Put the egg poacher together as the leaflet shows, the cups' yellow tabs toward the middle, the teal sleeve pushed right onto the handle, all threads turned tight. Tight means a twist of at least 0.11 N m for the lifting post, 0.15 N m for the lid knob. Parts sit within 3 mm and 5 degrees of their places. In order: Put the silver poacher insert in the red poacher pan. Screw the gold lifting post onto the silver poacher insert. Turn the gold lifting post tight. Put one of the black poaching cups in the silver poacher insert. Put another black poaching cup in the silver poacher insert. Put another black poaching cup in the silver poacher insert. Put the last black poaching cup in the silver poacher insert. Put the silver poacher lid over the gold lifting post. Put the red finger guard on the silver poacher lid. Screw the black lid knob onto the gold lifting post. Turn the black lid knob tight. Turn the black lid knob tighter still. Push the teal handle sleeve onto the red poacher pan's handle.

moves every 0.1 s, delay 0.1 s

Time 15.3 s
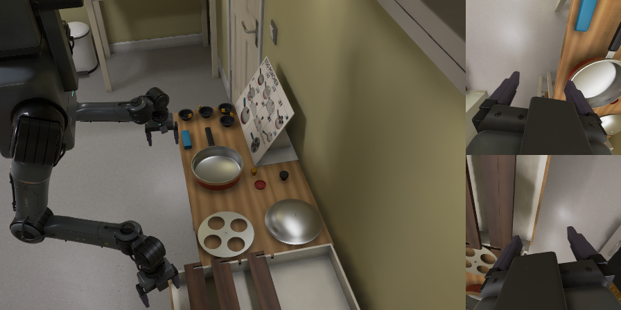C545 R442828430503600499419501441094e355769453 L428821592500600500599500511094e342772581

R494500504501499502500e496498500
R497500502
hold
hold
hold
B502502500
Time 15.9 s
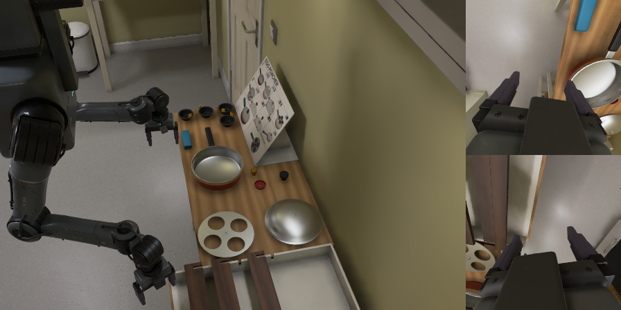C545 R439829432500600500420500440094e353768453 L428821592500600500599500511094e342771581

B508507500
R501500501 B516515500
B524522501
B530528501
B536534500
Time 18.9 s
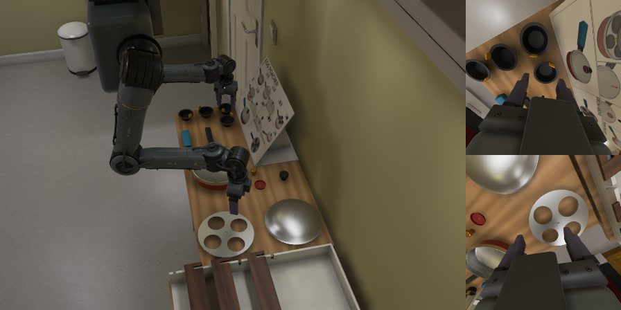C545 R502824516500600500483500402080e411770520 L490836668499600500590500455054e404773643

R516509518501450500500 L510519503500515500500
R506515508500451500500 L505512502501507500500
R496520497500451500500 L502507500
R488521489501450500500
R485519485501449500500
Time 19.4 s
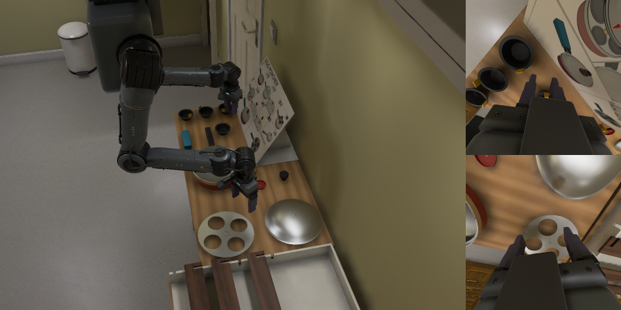C545 R506832521499600500571500429080e416772524 L494844669500600500578500438030e411773641

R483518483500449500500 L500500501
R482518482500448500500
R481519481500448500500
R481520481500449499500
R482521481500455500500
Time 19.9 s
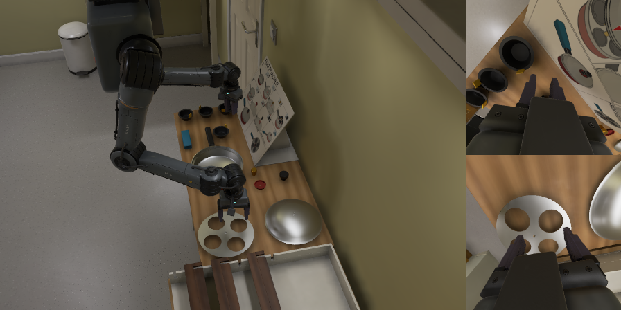C545 R496842511500600500598500520080e412770524 L494844669500600500578500438030e411774641

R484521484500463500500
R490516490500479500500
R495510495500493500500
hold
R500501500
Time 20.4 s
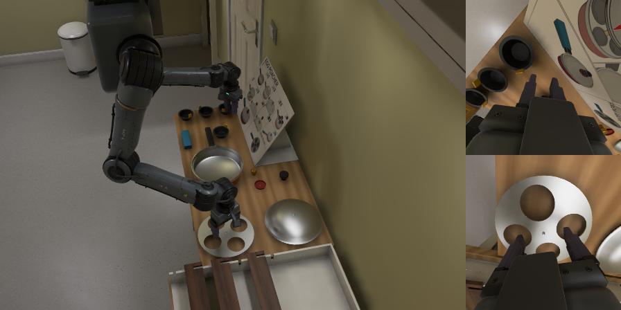C545 R490851505500600500579500561080e409769510 L494844669500600500579500438030e411773641

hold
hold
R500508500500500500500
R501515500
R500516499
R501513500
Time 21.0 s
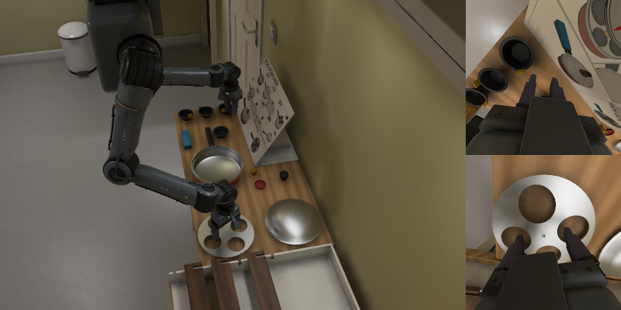C545 R490854505500600500579500561080e410768507 L494844669500600500579500438030e411774641

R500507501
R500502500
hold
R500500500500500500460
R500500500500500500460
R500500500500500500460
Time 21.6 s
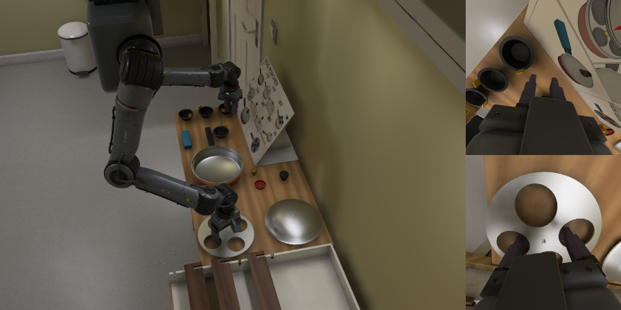C545 R490858505500600500579500561080e411768504 L494844669500600500579500438030e411774641

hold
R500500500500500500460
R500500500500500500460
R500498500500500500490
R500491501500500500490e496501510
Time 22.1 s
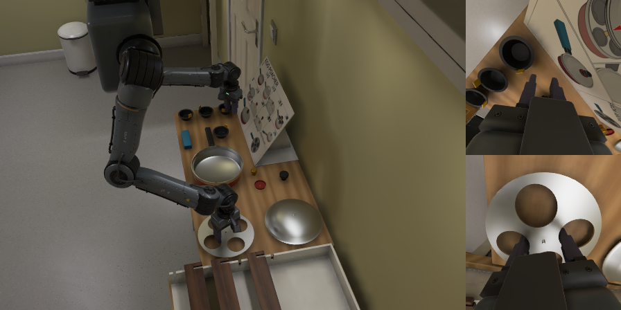C545 R490858505500600500579500561062e411768504 L494844669500600500579500438030e411774641

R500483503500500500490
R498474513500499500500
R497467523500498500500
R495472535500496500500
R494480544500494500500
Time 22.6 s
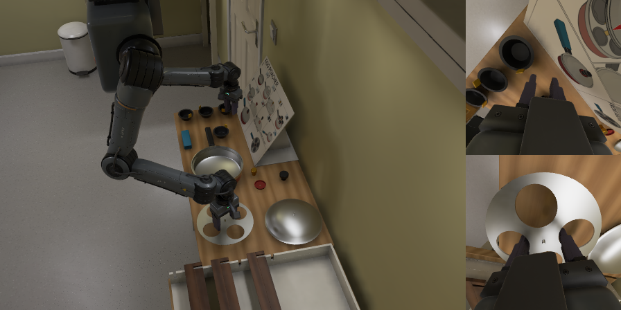C545 R490845513500600500578500562062e407768513 L494844669500600500579500438030e411773641

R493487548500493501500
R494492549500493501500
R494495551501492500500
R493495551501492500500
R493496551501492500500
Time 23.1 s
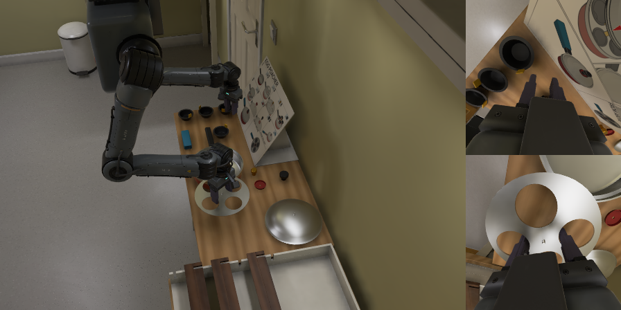C545 R486839540500600499568501573062e406768510 L494844669500600500579500438030e411773641

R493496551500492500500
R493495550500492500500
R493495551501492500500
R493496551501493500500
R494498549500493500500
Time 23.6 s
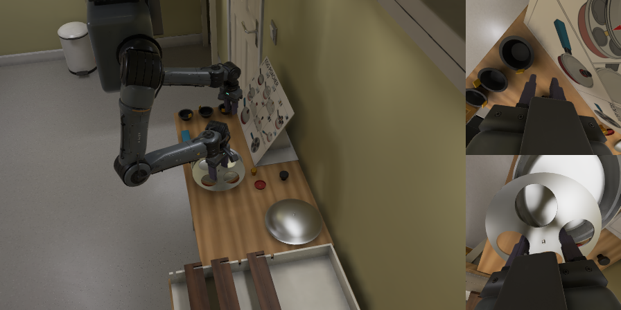C545 R483837568500600500557500582062e418771508 L494844669500600500579500438030e411773641

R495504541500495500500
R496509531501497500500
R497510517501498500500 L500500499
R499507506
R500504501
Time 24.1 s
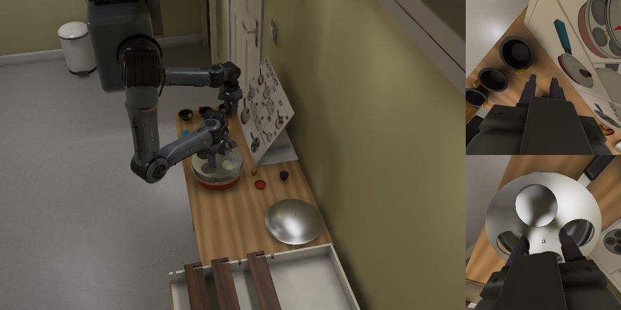C545 R481840585500600500551500586062e430773513 L494844669500600500579500438030e411773641

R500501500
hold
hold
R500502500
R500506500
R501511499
